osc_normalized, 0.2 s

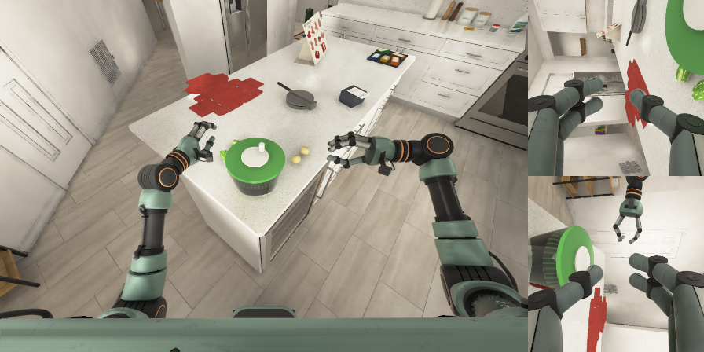R 521 -206 319, 15 98 -17, 3 16 99, 27, tips 0 -22 145, 12 21 147, -12 21 147. L 638 169 293, 92 -36 -17, -16 6 -99, 27, tips 0 23 146, 12 -21 147, -12 -21 147. Base. Head 0 52. Camera 129 -11 714, 62 0 -79, 0 -100 -1

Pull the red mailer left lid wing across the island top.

[-0.005, 0.015, 0.004, 0.000, 0.000, 0.000, 0.57, 0.000, 0.000, 0.000, 0.000, 0.000, 0.000, 0.000, 0.000, 0.000, -0.004, 0.015, 0.000, 0.000, 0.000, 0.000, 0.57, 0.000, 0.000, 0.000, 0.000, 0.000, 0.000, 0.000, 0.000, 0.000, 0.062, 0.244, -0.071, 0.000, 0.000]
